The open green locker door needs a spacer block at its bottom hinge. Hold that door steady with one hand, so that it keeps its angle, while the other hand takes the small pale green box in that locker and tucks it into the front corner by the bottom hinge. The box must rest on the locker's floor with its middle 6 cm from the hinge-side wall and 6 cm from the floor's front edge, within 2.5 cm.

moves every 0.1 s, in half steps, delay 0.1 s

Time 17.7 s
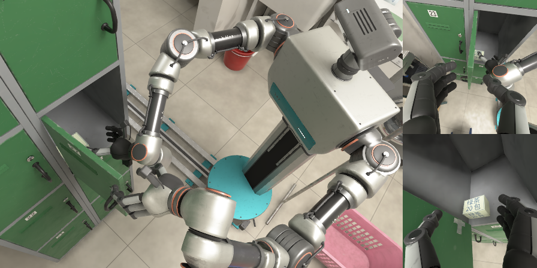C561 R450739358415540535552547571107t500436644i523561646m500561646r477562646e509675411 L486671302435564540555504584052t500535645i523466647m500466646r477466647e583692270

R518488483 L529474488
R508494491 L516486493
hold
hold
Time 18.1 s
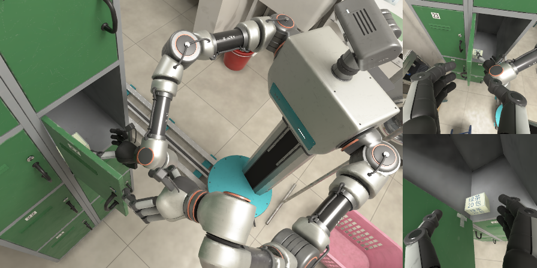C561 R454736355415540535552547571107t500436644i523561646m500561646r477562646e510674408 L492667299435564540555504583053t500536645i523465647m500465646r477465647e585690267

hold
hold
hold
hold
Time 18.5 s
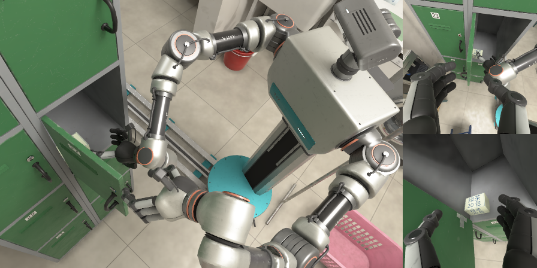C561 R453736355415540535552547571107t500436644i523561646m500561646r477562646e510674408 L492667300435564540555504583053t500536645i523465647m500465646r477465647e585690267

hold
hold
hold
hold
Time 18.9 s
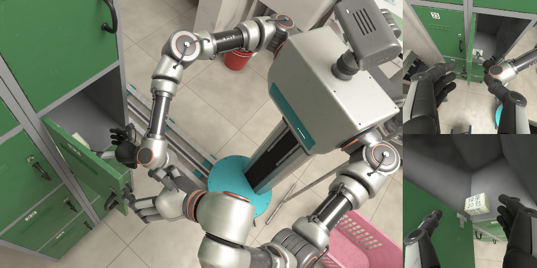C561 R453736355415540535552547571107t500436644i523561646m500561646r477562646e510674408 L492667300435564540555504583053t500536645i523465647m500465646r477465647e585690267

hold
hold
hold
hold
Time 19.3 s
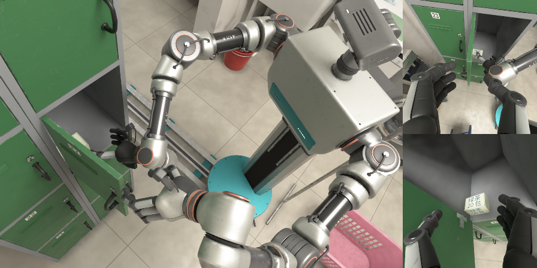C561 R453736355415540535552547571107t500436644i523561646m500561646r477562646e510674408 L492667300435564540555504583053t500536645i523465647m500465646r477465647e585690267

done
